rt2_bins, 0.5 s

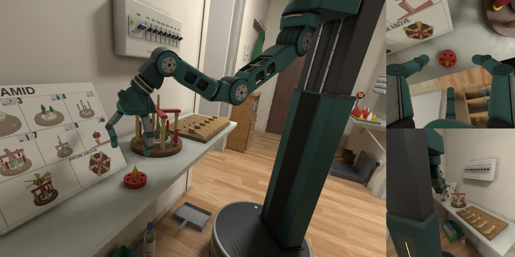R 654 200 881, 1 0 -100, -100 -6 -1, 97, tips 0 -57 153, 49 28 153, -50 29 153. Base. Camera 605 722 1112, -20 -92 -32, -98 18 9

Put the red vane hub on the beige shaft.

0 130 141 97 128 128 132 86 128 128 128 128 128 128 128 128 128 128 128 128
